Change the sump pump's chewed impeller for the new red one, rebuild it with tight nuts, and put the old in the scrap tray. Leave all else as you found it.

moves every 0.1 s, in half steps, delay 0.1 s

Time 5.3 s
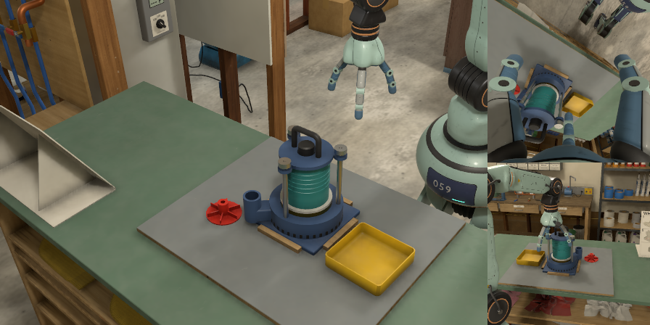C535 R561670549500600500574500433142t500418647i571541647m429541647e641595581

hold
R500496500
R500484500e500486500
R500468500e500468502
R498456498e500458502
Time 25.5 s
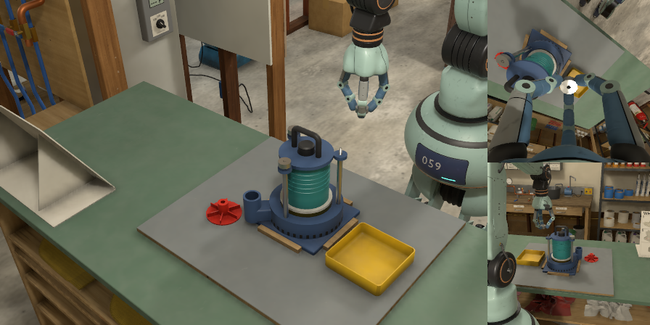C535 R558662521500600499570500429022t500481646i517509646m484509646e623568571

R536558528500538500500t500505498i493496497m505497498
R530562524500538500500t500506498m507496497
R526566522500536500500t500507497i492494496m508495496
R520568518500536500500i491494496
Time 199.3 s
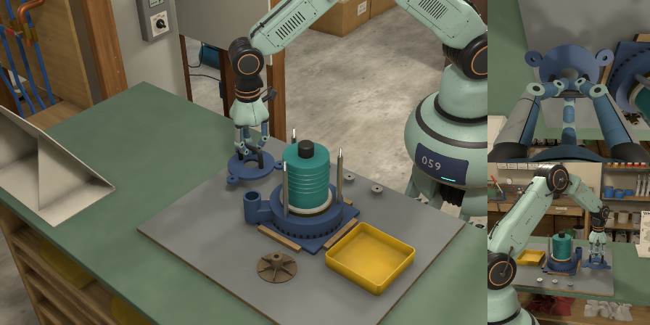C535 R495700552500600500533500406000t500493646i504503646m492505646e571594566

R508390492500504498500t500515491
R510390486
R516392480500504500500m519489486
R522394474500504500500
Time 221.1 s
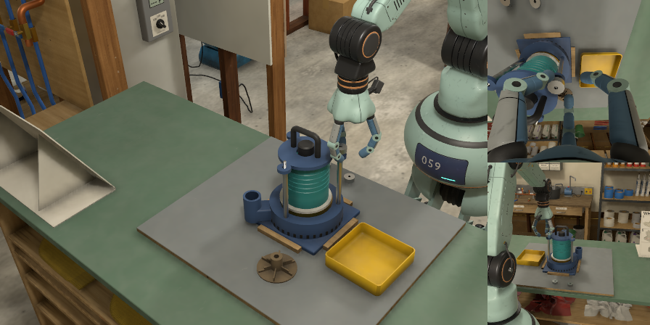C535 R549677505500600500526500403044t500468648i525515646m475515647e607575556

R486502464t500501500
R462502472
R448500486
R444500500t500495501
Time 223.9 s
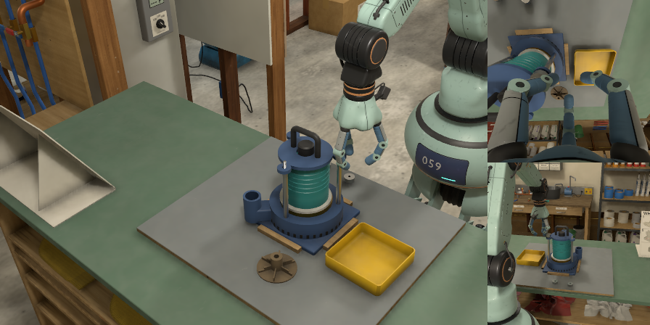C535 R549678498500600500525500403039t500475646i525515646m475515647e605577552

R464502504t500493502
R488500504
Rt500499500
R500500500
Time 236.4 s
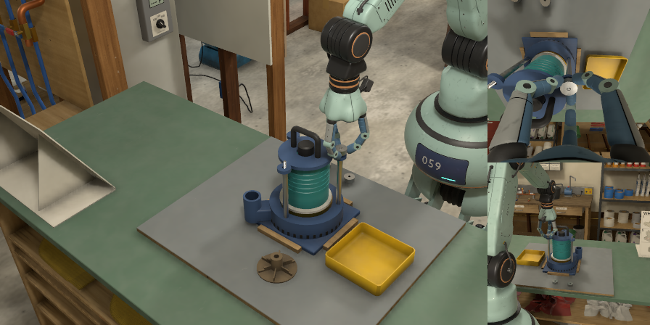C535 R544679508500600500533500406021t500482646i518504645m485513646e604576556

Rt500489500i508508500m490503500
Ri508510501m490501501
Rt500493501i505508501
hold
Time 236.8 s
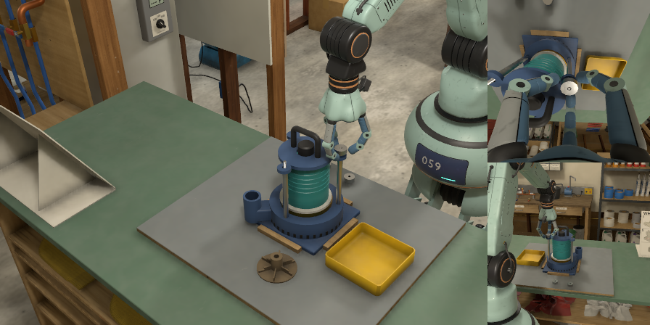C535 R544679508500600500535500406038t500473646i525510646m478516646e604576556

Rm499499500
R500498500
R500482500i500501500
R500460500
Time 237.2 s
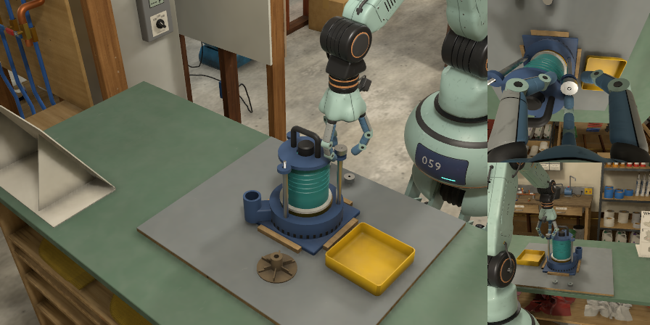C535 R544677508500600500535500406043t500470647i526515646m474515646e605576557

R502438500
R502428500t500501500
R500434506500504500500i499499500
R500450518500508500500
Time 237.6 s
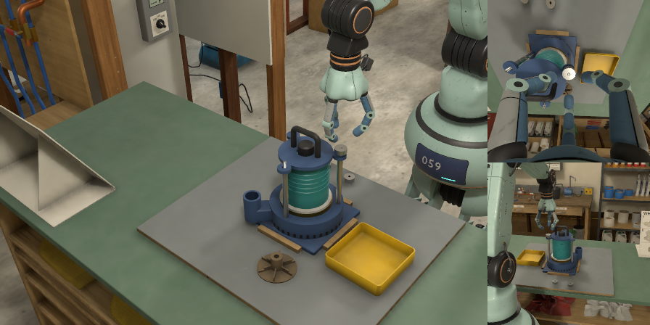C535 R544663509500600500534500406043t500471647i526515646m474515646e609573560

R500472542500516500500
R499492568500524500500
R499512586500530500500
R499528594500532500500
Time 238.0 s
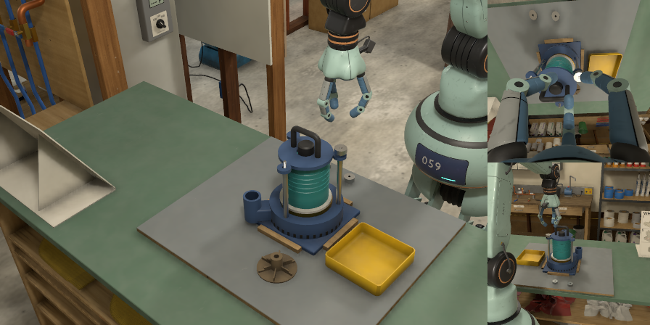C535 R544661522500600500518500402042t500471647i525514646m474515646e614571566

R499542592502534500500
R499552586502534500500
R499562580502534500500
R499570574500534500500
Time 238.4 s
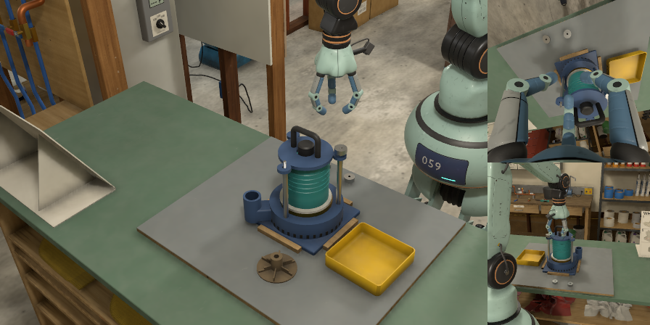C535 R543672541500600500493500400042t500471647i525514646m474515646e615569570

R499578566500534500500
R499584558502534500500
R500590550502534500500
R500592542500532500500
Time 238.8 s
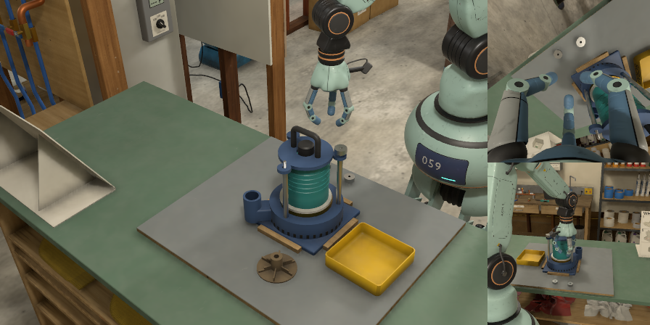C535 R543687553500600500470500404042t500471647i525514646m474515646e611571570

R500596534500532500500
R500598524502534500500
R500590514502530500500
R500580508500526502500
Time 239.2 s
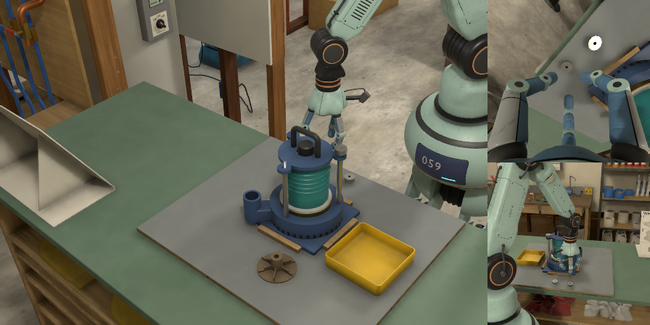C535 R543711560501600500446501416042t500471647i525514646m474515646e593578568

R500556504500516502500
R502534502500508500500
R502516500
hold
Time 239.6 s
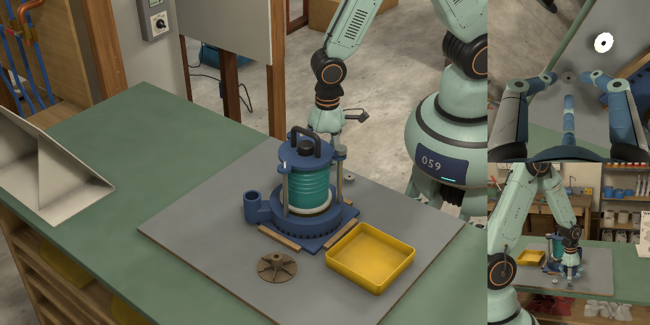C535 R543719560501600500439501421042t500471647i525514646m474515646e587581567

hold
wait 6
R500502500
R500506500
R500510500
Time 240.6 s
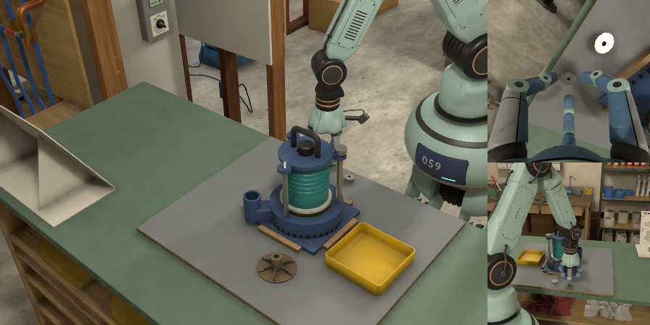C535 R543720560500600500439500421042t500471647i525514646m474515646e587582567

R500512500
R500512500
R500510500
R500510500
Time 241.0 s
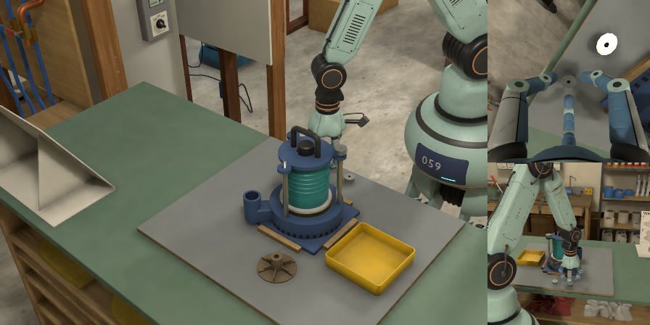C535 R543722560500600500439500421042t500471647i525514646m474515646e584583566

R498510500
R498512500
R500510500
R500510500
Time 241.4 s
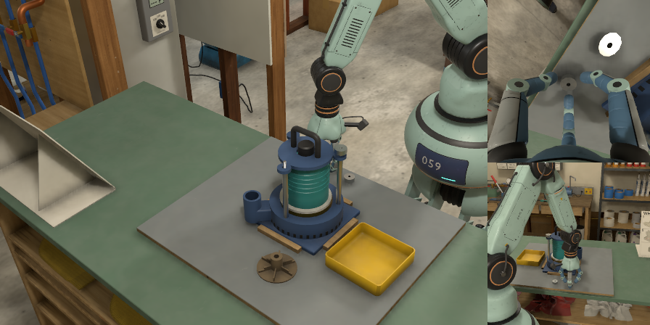C535 R543725560500600500439500421042t500471647i525514646m474515646e583585566

R500510500
R500510500
R500510500
R500510500
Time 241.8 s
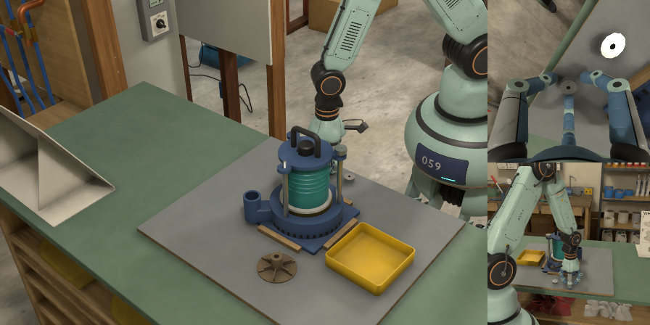C535 R543727560500600500439500421042t500471647i525514646m474515646e581586565

R500500500
hold
hold
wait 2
Rt500499500
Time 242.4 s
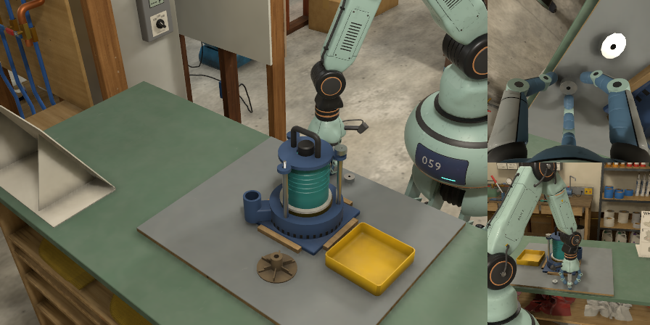C535 R543727560500600500439500421042t500471647i525514646m474515646e581586565

Rt500506500i495498500m505497500
Rt500512500i490495500m510494500
Rt500512500
Rt500506500i491495500m509494500
Ri496498500m502499500
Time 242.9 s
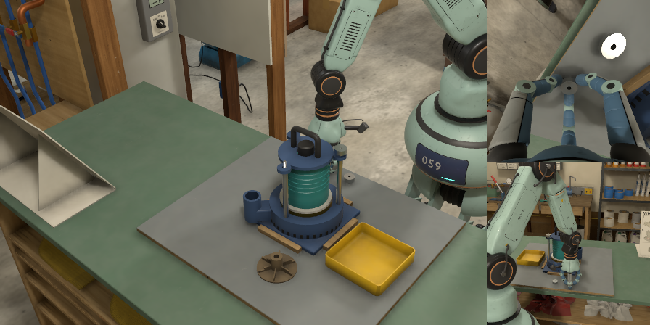C535 R543727560501600500439501421025t500480647i518510647m482511647e581586565

Rt500504498i497498498m503498498
Rt500508496i494497496m507496496
Rt500510496i491495495m510495495
hold
Rt500508497
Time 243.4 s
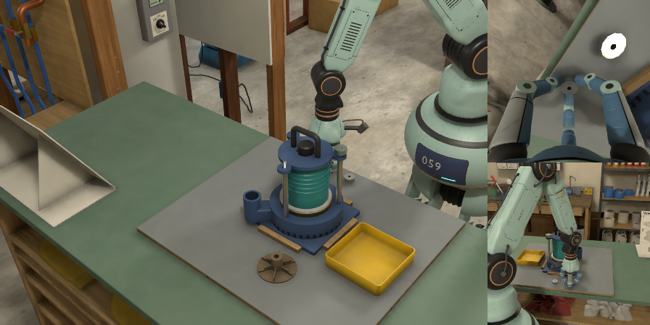C535 R543727560500600500439500421022t500482646i517510646m483510646e581586565

R500496500
R500480500500506500500
R500458500500512500500
R498430498500520500500
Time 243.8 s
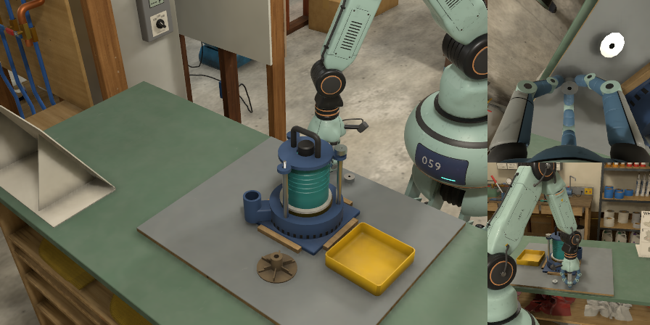C535 R543724560500600500437500423022t500482646i517510646m483510646e585583566

R496410494500528500500
R492400488500534500500
R486398480500536500500
R480398474500536500500
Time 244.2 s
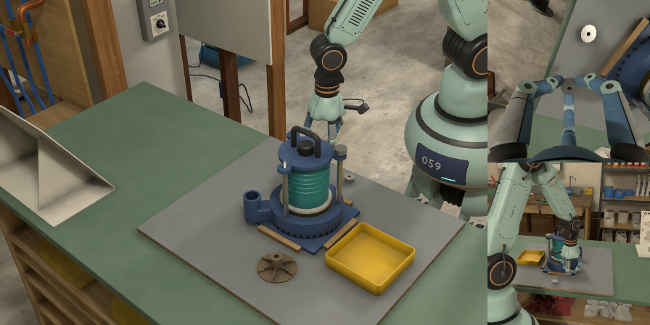C535 R542704558500600500421500438022t500482646i517510646m483510646e599575569

R474400468500536500500
R470408462500536498500
R464412454500536498500
R456418446500536500500
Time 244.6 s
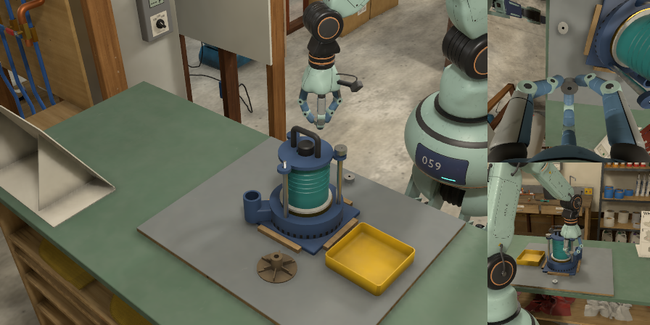C535 R537685552500600500409500459022t500482646i517510646m483510646e606572569

R453426438498536500500
R451440436498534500500
R449454436500532500500
R456474446500526500500
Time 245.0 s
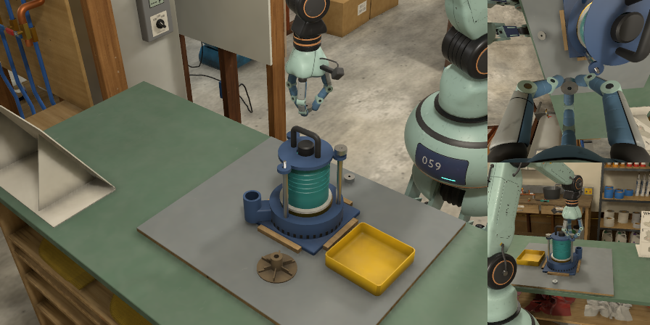C535 R527669539500600500401500484022t500482646i517510646m483510646e603574566

R468494460498518500500
R484508478
R496514494500504502500
R500510500
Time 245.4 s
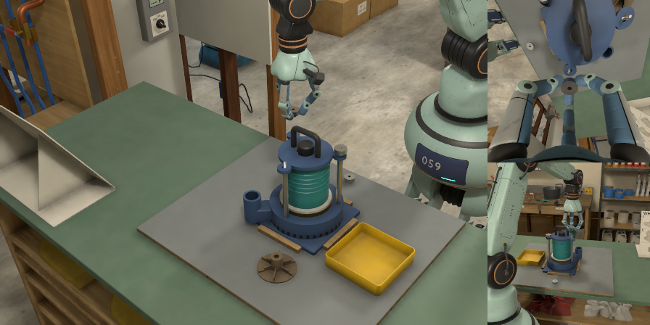C535 R520667530501600500400501498022t500482646i517510646m483510646e596578562

hold
R500502500
hold
hold
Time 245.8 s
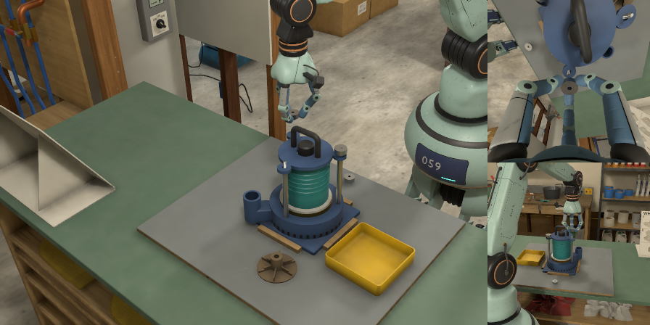C535 R520668530500600500400500499022t500482646i517510646m483510646e596578562

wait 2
R500502500t500510495i487492493m514492493
R500506500t500512494i485491491m516491491
R500510500i484491491
R502512500
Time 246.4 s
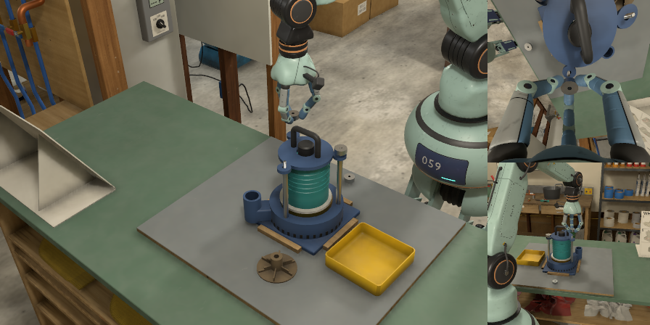C535 R520669530500600500400500499021t500483646i517510646m484510646e596578562

R502512500
R502512500
R500512500
R500510500500498500500
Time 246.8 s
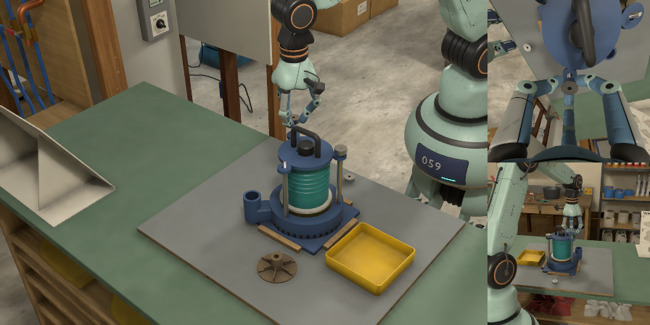C535 R521672530500600500400500499021t500483646i516510646m484510646e596578562

R502510500
R502510500
R500510500
R498510500
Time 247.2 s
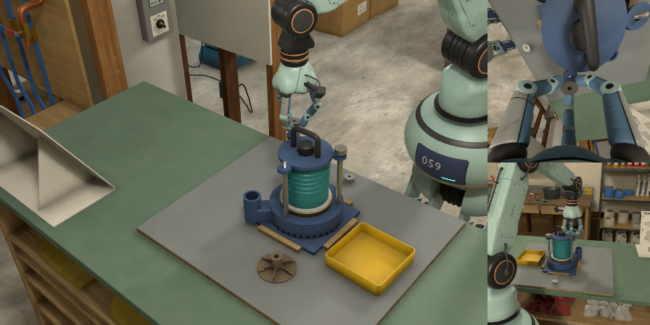C535 R521674530500600500400500498021t500483646i516510646m484510646e595578562

R500510500
R500510500
R500510500
R500510500
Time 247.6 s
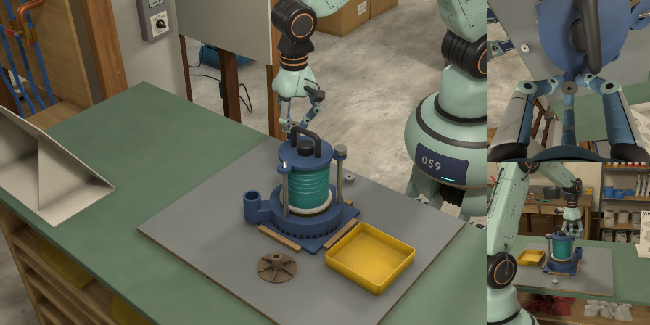C535 R521676530500600500400500498021t500483646i516510646m484510646e594579561

R500510500
R500510500
R500506500
R500500500
hold
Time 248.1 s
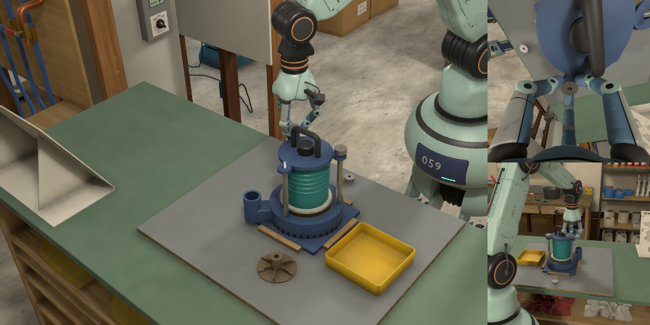C535 R521678530500600500400500498021t500483646i516510646m484510646e594579561

hold
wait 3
R500500500500546500500t500514494i481488489m519491490
R500500500498592500500t500522488i472483480m528485481
R500500500498610500500t500523487i471483479m529484480
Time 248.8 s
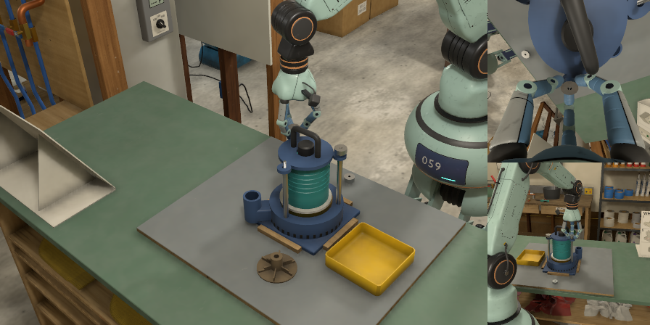C535 R521678530500600500405500531020t500483646i517509646m485510646e594579561

R500500498500604500500t500518491i476487485m522487486
R500500498500564500500t500506497i491496496m507496496
R500500500500516500500t500499500i500501500m498501500
R500500500500468500500t500496500i503502500m497502500
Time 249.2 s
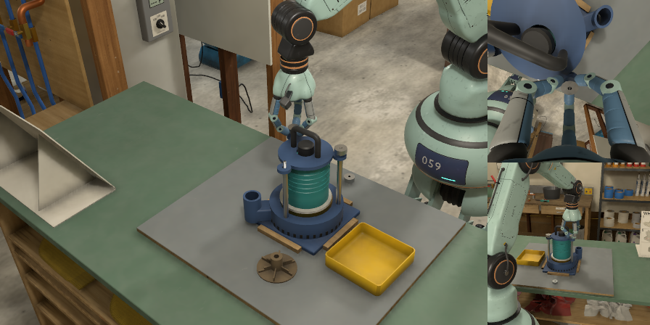C535 R521678530500600500430500572021t500482646i517509646m484510646e594579561

R500500500500432500500t500495500i504502500m495503500
R500500500500416500500t500489500i508504500m492505500
R500500500500420500500t500491500i508505500m492504500
R500498500500450500500i504503501m495502501
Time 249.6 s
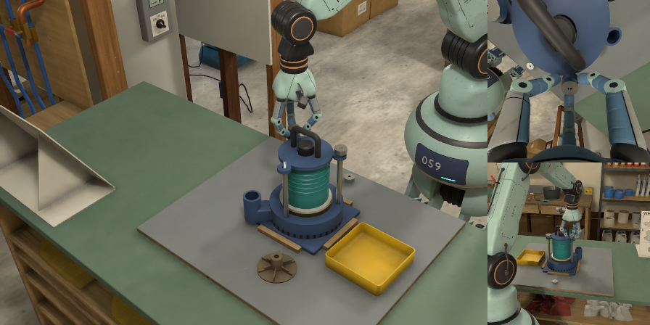C535 R521678530500600500403500524039t500472646i524513646m477514646e594579561

R496496498
R488496488
R482500478
R474500478
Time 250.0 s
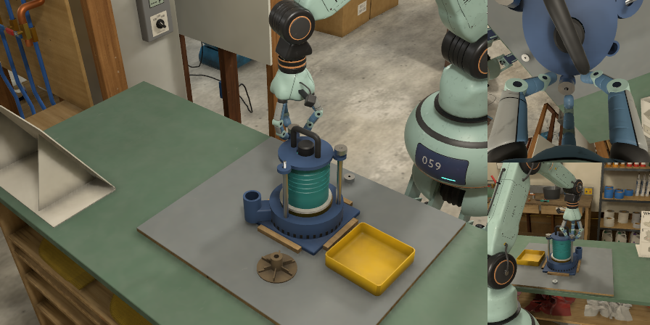C535 R519677528500600500401500517043t500470646i526515647m475515647e593580561

R468500486
R462500496500500500500
R462500508
R474500526
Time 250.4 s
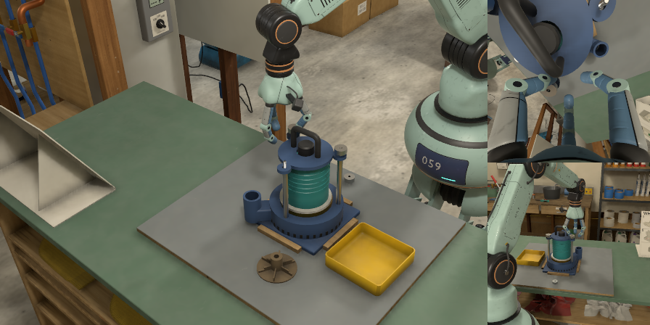C535 R512677526500600500401501517043t500470646i525515647m475515647e587584558

R490500544
R508500556t500500501
R526502556
R538502532t500493503
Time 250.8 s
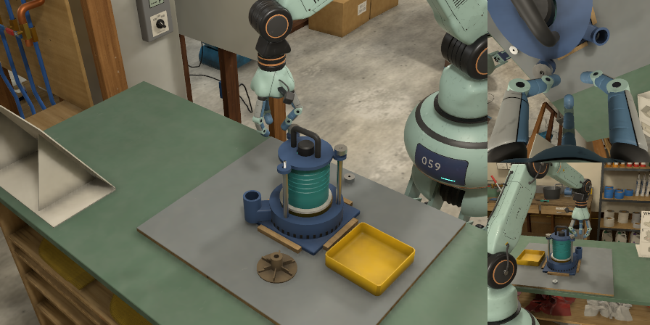C535 R510677534500600500402500517039t500476645i525515647m475515647e586583561

R540500500t500494502
R524500472t500499500
R506502456
R492502450
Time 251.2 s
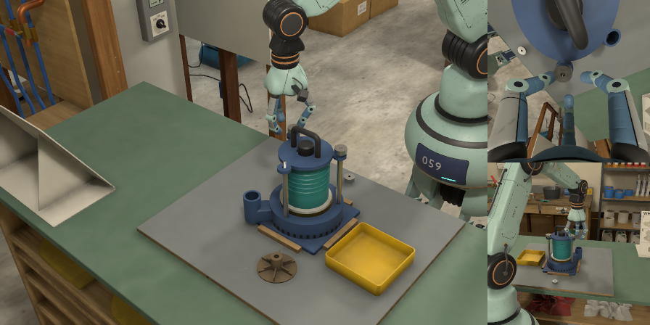C535 R517677532500600500401500517045t500467648i525515647m475515647e591581561

R482500450t500505499
R468500470
R462502498t500504499
R474500528t500501500
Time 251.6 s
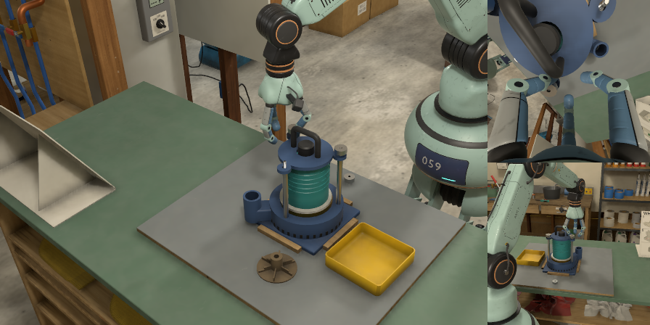C535 R512677525500600500401500517042t500471647i525515647m475515647e588583558

R490500546
R508500554t500499500
R524500552t500494501
R538502530t500491502
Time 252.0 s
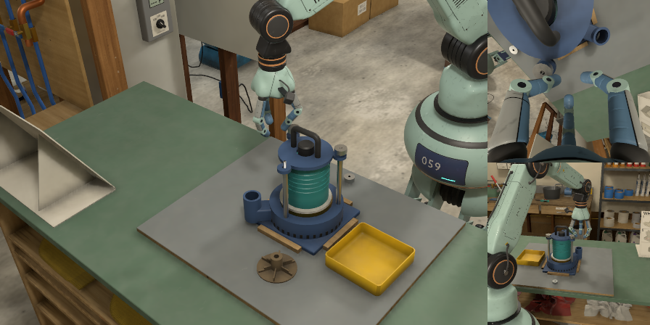C535 R511677536500600500401500517039t500476645i525515647m475515647e587582562

R540500502t500492502
R524500472t500499501
R506500456t500501500
R492500450
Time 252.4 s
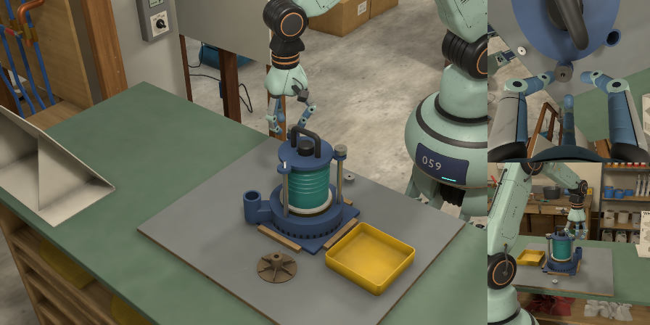C535 R517677533500600500401500517044t500468647i525515647m475515647e591580562

R482500450t500505499
R468502470t500507498
R462502500t500504499
R472500528t500501500
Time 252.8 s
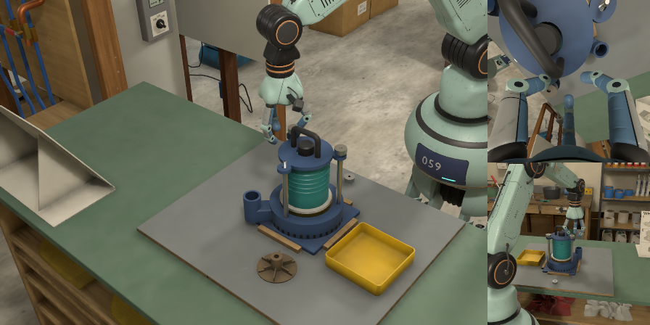C535 R512678525500600500401500517042t500472646i525515647m475515647e588583558

R490500546t500499500
R508500554
R524500552t500494502
R538502528t500492503
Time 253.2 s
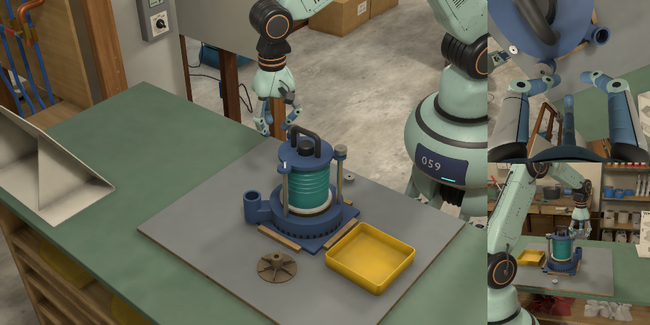C535 R511678536500600500401500517039t500475645i525515647m475515647e587582562

R540500500t500493502
R524500474t500499500
R506500456
R492500450
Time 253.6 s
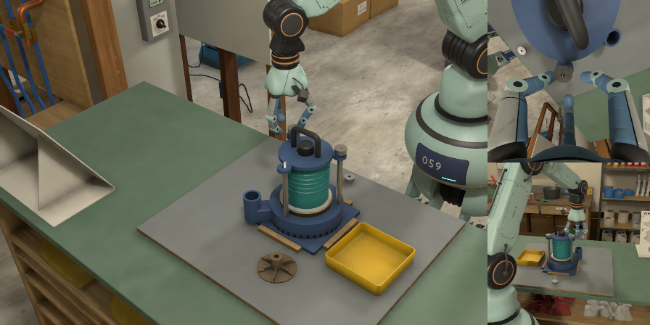C535 R517677532500600500401500517045t500467648i525515647m475515647e591581561

R482500450t500505499
R468502472
R462502498t500504499
R472500528t500501500
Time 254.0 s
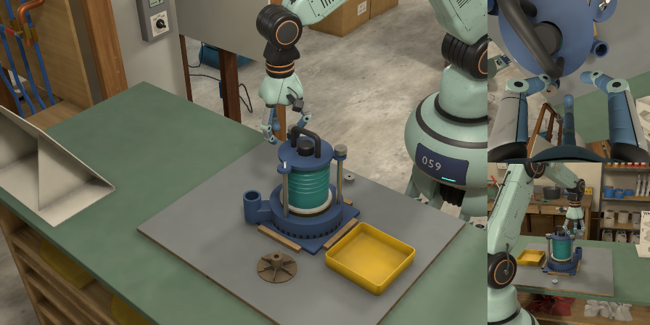C535 R512678525500600500401500517042t500471647i525515647m475515647e588583558

R490500546
R508500554t500499500
R524500552t500494501
R538502530t500492502
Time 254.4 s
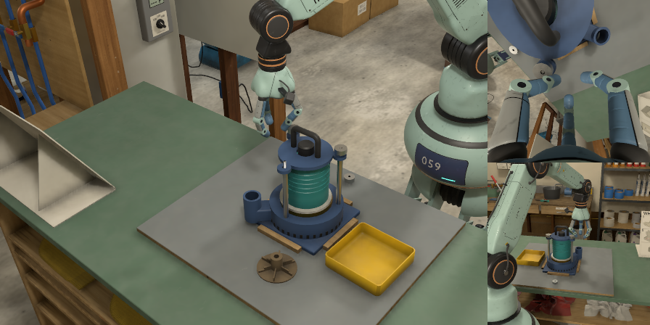C535 R511678536500600500401500517040t500475645i525515647m475515647e587582562

R540500500t500493502
R524500472t500499501
R506500456t500501500
R492500450
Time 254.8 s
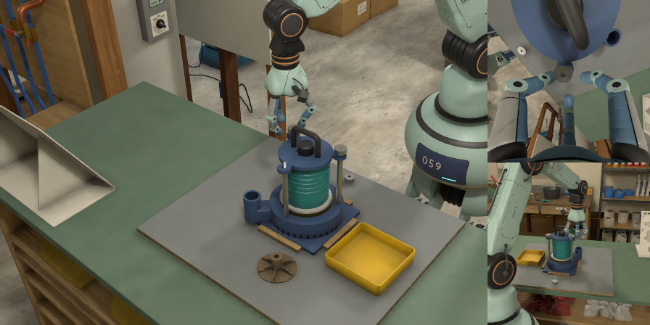C535 R517678533500600500401500517044t500468647i525515647m475515647e591580562

R480500450
R468502470t500506498
R462502498
R474500528t500501500
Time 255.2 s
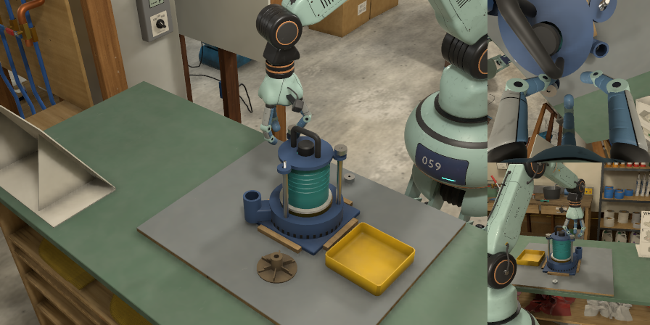C535 R512678525500600500401500517042t500471646i525515647m475515647e587584558

R490500546
R508500554
R522500554t500494502
R520502534t500492502
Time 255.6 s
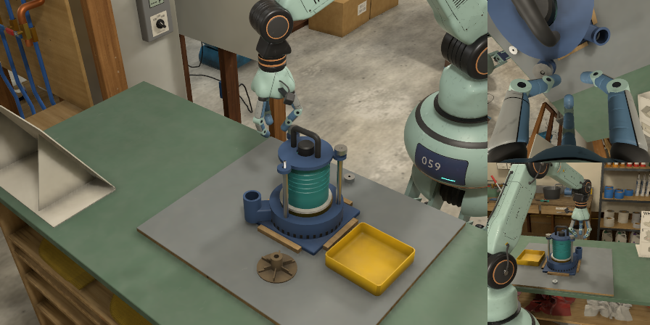C535 R510678534500600500401500517038t500477645i525515647m475515647e586583561

Rt500493502
Rt500499500
Rt500501500
R502500500
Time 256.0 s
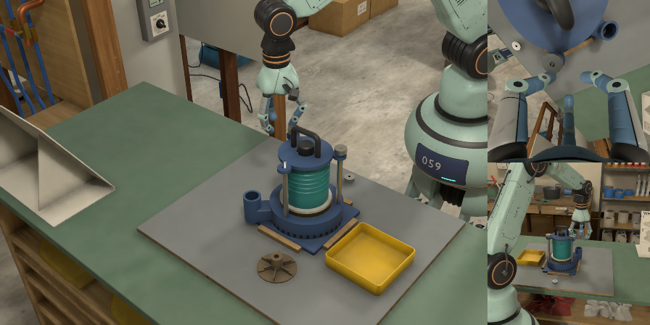C535 R512678537500600500401500517043t500470647i525515647m475515647e588582563

R518500498
R532500490
R524498472
R506500456
